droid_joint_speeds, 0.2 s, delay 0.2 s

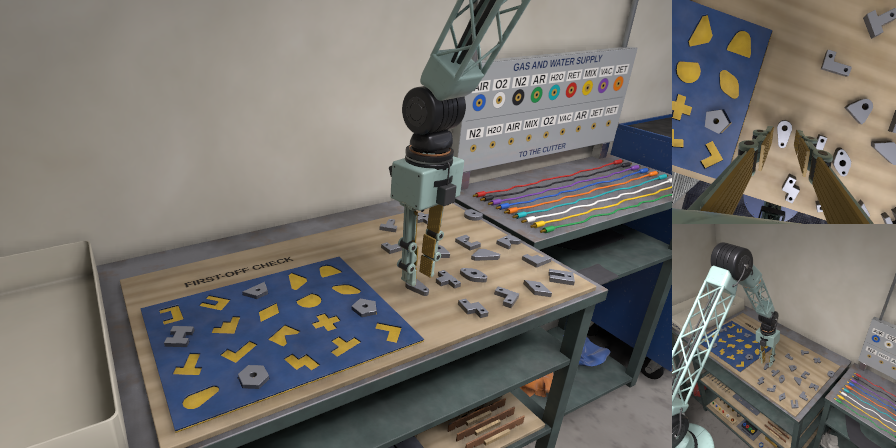R joints 84 40 112 1 29 -2, 105 -712 923, 0 0 -100, -99 -14 0, 42. Torso joints 154. Base. Camera 714 -21 1485, -45 -77 -45, -86 51 0

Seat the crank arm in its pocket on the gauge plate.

[0.00, 0.02, 0.00, 0.00, -0.02, 0.00, 0.76, 0.000, 0.000, 0.000, 0.00]
